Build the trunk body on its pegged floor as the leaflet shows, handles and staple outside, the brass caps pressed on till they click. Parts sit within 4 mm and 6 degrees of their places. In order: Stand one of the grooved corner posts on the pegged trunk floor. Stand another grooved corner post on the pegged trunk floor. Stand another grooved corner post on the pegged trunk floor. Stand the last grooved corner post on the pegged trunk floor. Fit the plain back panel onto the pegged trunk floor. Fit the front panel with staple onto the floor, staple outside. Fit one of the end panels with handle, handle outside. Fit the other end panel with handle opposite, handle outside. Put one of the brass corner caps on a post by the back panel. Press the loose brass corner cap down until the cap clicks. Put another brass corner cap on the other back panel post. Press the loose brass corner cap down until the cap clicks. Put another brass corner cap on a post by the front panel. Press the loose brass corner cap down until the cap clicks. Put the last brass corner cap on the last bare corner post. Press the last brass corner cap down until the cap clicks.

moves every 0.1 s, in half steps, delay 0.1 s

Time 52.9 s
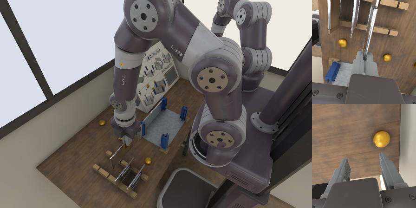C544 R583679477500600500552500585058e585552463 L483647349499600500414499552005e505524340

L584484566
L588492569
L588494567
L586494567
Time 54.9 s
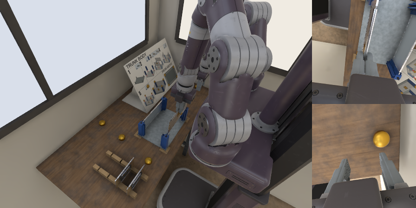C544 R583679477500600500552500585058e585552463 L537647392500600500414500552005e541523368

L500510498
L500510498
L501510496
L501508496
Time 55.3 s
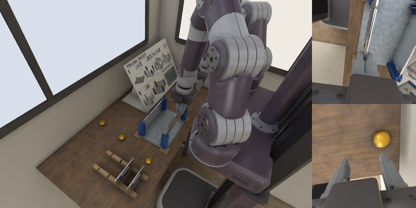C544 R583679477500600500552500585058e585552463 L537649392500600500414500552005e540525370

L500508498
L500508498
L500506498
hold
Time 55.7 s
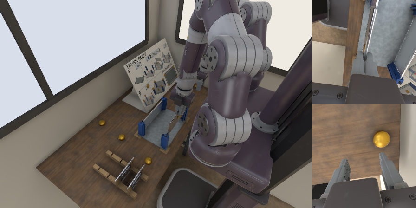C544 R583679477500600500552500585058e585552463 L537652391500600500414500552005e540527371

L501500496
hold
hold
L500508498
L500526498
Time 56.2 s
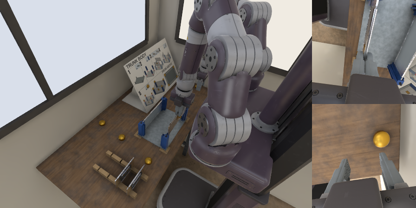C544 R583679477500600500552500585058e585552463 L537652391500600500414500552005e540527372

L500542498
L500552498
Re500500498 L500554498e491546543
L500548498e494544531
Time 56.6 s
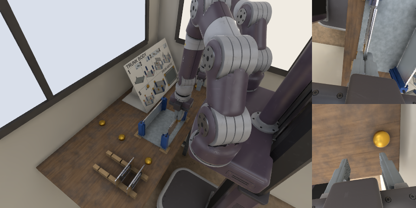C544 R583679477500600500552500585058e585552463 L537661391500600499414500551005e539535378

L500536498502500500500
L501522496
L501510496
L500508498
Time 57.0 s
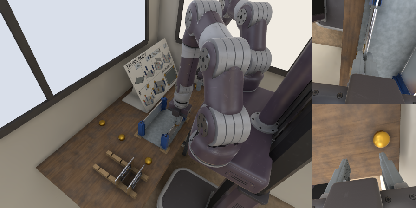C544 R583679477500600500552500585058e585552462 L536669391500600500414500552005e538542382

L500504498
Le502504488
Le502502488
L500500498
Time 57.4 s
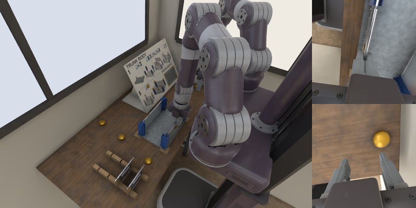C544 R583679477500600500552500585058e585552463 L537671391500600500414500552005e538543383

Le502502488
Le502502488
hold
hold
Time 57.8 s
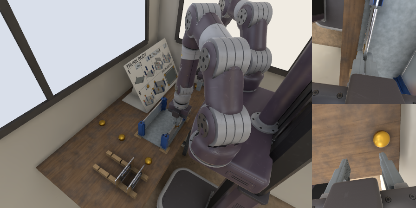C544 R583679477500600500552500585058e585552463 L537671391500600500414500552005e538543383

L500500498502500500525
L500498498
L501496496500500500500
hold
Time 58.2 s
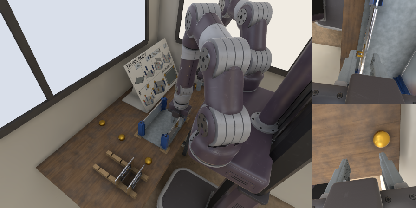C544 R583679477500600500552500585058e585553463 L537671391500600500414500552030e538543383

L500492498
L497476493
L493460486
L475456462
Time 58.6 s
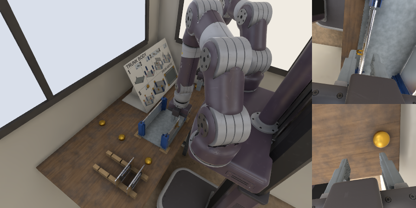C544 R583679477500600500552500585058e585552463 L536667391500600500414500552030e538541381

L458462438
L447474422
L444484415
L442490415
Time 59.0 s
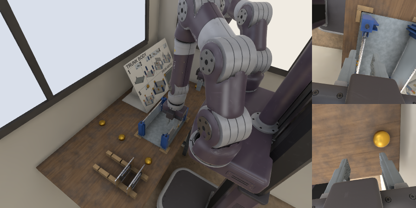C544 R583679477500600500552500585058e585552463 L528660380500600501414500552030e530533373

L442492415
L444494415
L443494411
L443494411
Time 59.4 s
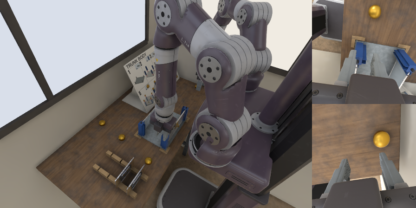C544 R583679477500600500552500585058e585553463 L516659363501600501414500552030e516531360

L444494413498502502500
L445494411
L449496412
L452496415
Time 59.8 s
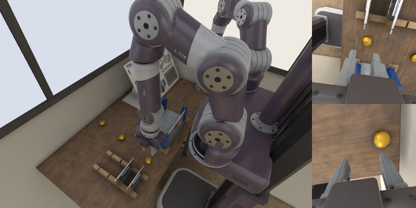C544 R583679477500600500552500585058e585553463 L503658344501600501415500552030e505530342

L459500420
L471508441
L481516463
L491512484
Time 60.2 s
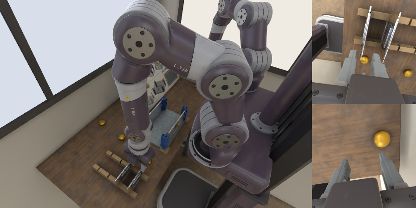C544 R583679476500600500552500585058e585553463 L495659327501600501415500552030e499531327

Le554510495
Le558506498
Le558506498
Le556506497
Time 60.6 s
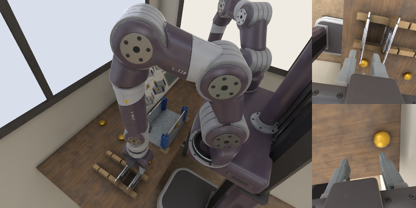C544 R583679477500600500552500585058e585553463 L494660326500600500415500552030e498532325

Le556506497
hold
hold
L493506486
L487516475500498500500
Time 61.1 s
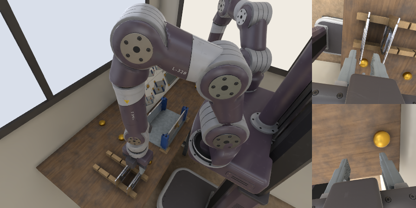C544 R583679476500600500552500585058e585553463 L494660326500600500415500552030e498532325

L486528477
L491536484
L495536493
L500528498
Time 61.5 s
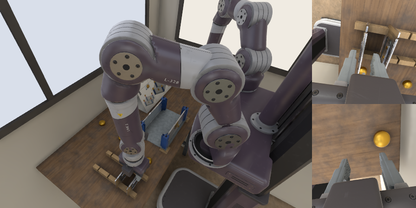C544 R583679476500600500552500585058e585553463 L491667322501600500414501552030e493538321

L500514498
L502504498
hold
L502498498500500502470
hold
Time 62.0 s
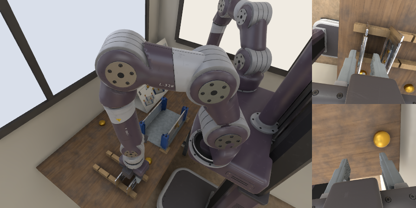C544 R583679476500600500552500585058e585553463 L491670322500600500414500552030e491542321

hold
hold
L500496498
L502476500
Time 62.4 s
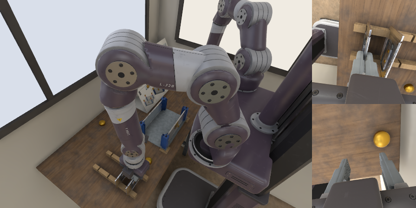C544 R583679476500600500552500585058e585553463 L491670322500600500414500552005e491542321

L503452505500504500500
L509432518500516500500
L512424531500528500500
L514432540500534498500
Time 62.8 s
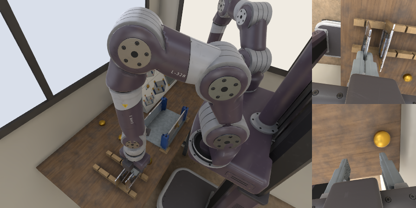C544 R583679476500600500552500585058e585553463 L492658325499600500419499558005e497533323

L513444544500538498500
L513454544500538498500
L513462544500538500500
L513472544500538500500
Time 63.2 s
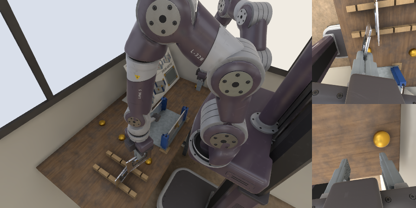C544 R583679477500600500552500585058e585553463 L494647334500600500437500578005e509522330

L515480544500538498500
L515488546502538498500
L515494546502538500500
L515496546502538500500
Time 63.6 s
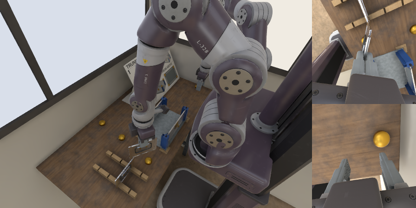C544 R583679477500600500552500585058e585553463 L497643344500600500461500592005e515519335

L513496546500540500500
L513496544500538500500
L515496544502538498500
L513496544502538498500
